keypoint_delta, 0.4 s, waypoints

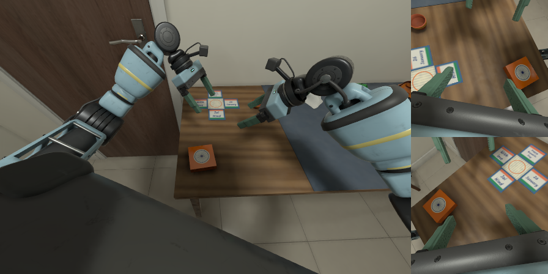R 136 308 328, -55 78 29, 47 0 88, 95. L -2 313 403, 52 81 -27, -47 1 -88, 97. Base. Camera 447, 0 80 61, 100 0 0

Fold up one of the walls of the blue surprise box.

R500500500 L500500500 B516481524
